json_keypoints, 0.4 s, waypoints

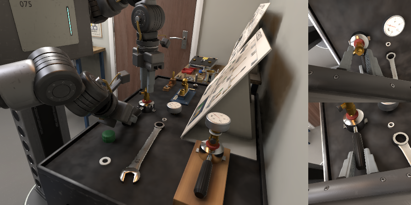R 500 -10 18, -8 74 -67, 99 10 0, 22. L 491 90 84, 0 0 -100, 94 -35 0, 28. Camera 845 -392 337, -49 74 -46, 82 57 4
{"right": {"points": [509.0, -99.1, 98.1, 478.7, -12.4, 18.0, 520.7, -8.1, 17.9]}, "left": {"points": [490.0, 90.5, 204.1, 513.1, 81.9, 84.2, 468.0, 98.9, 84.0]}}

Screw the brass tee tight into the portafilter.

{"right": {"points": [509.1, -99.0, 98.0, 484.7, -11.7, 17.9, 514.9, -8.7, 17.8]}, "left": {"points": [489.4, 90.8, 204.2, 508.7, 103.4, 84.2, 471.2, 77.9, 84.1]}}
